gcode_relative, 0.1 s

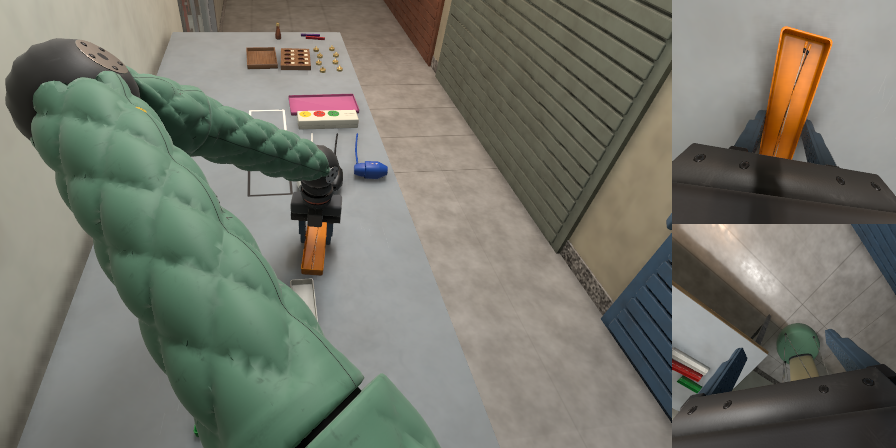R 641 31 371, 0 0 -100, 0 -100 0, 110. L 673 668 21, 0 0 -100, 40 -92 0, 49. Camera 34 334 751, 66 29 -69, 45 -89 5

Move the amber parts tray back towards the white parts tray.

T2 G91 G1 X0.0 Y0.0 Z0.0 A0.0 B0.0 C0.0 S46.1
